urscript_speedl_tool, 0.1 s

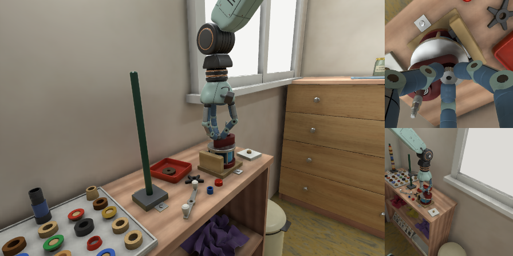R 65 176 529, 1 100 0, -95 1 32, 13, tips 0 -14 146, 13 7 146, -13 7 146. Base. Camera 289, -1 28 96, 100 5 0

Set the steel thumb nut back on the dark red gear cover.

speedl(in_tool([0.000, -0.001, 0.005, 0.00, 0.00, 0.64]), a=5)
rq_move(255)
set_thumb([0.000, 0.000, 0.000])
set_index([0.000, 0.000, 0.000])
set_middle([0.000, 0.000, 0.000])
set_base([0.000, 0.000, 0.00])
